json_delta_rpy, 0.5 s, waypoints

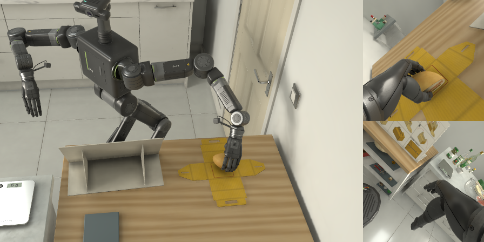R 359 -99 122, 0 0 -100, 42 91 0, 96, tips 15 -12 123, 21 106 124, 4 106 125, -13 107 122, -28 104 102. L -102 723 46, 4 -15 -99, -78 -63 6, 59, tips 15 -11 124, 22 -84 126, 4 -87 126, -13 -88 121, -28 -87 109. Base. Camera 959 1409 1466, -54 -49 -69, -71 71 5

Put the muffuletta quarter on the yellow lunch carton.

{"right": {"position": {"x": -0.1, "y": -0.1, "z": 0.0}, "thumb": {"thumb_x": -0.1, "thumb_y": 0.1, "thumb_z": 0.0}, "ring": {"ring_x": 0.0, "ring_y": -0.1, "ring_z": 0.0}}, "left": {"position": {"x": 1.6, "y": 0.0, "z": 0.8}, "rotation": {"roll": 0.0, "pitch": 0.1, "yaw": 0.0}, "grip": 0.46, "thumb": {"thumb_x": -0.6, "thumb_y": -6.0, "thumb_z": 0.0}, "index": {"index_x": 0.0, "index_y": 1.6, "index_z": 0.0}, "middle": {"middle_x": 0.2, "middle_y": 3.5, "middle_z": -0.3}, "ring": {"ring_x": 0.1, "ring_y": 1.9, "ring_z": 0.0}, "little": {"little_x": -0.1, "little_y": 0.0, "little_z": 0.0}}, "base": {"forward": 0.1, "left": 0.0, "turn_left": 0.0}}
